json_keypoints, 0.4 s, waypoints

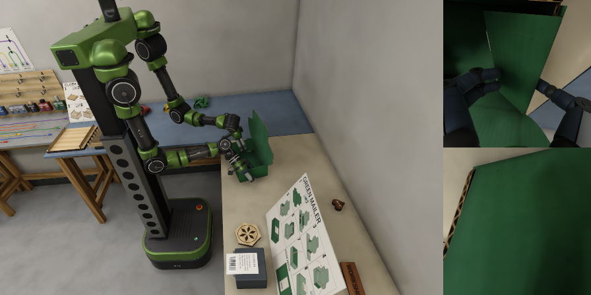R 563 -137 12, 60 11 -79, -18 98 0, 22, tips 0 -23 130, 12 17 130, -12 16 130. L 509 61 50, 28 -1 -96, -23 97 -8, 47, tips 0 32 130, 12 -32 130, -12 -32 131. Base. Camera 499 -1074 992, -7 77 -63, 100 2 -10
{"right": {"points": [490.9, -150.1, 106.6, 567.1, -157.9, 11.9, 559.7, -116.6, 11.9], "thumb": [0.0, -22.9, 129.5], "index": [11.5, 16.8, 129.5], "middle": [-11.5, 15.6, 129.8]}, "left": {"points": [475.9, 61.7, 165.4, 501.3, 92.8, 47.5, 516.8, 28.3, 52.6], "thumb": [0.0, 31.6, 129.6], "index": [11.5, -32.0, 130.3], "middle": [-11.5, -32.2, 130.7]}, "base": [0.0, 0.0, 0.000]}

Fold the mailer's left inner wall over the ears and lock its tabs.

{"right": {"points": [509.1, -171.3, 144.6, 575.8, -167.8, 41.3, 560.1, -116.5, 47.0], "thumb": [0.0, -28.9, 129.3], "index": [11.5, 22.7, 130.5], "middle": [-11.5, 22.5, 130.8]}, "left": {"points": [476.1, 62.0, 163.7, 501.6, 91.1, 45.8, 516.3, 29.9, 50.8], "thumb": [0.0, 29.1, 129.1], "index": [11.5, -29.9, 130.0], "middle": [-11.5, -32.3, 130.7]}, "base": [0.0, 0.6, 0.000]}
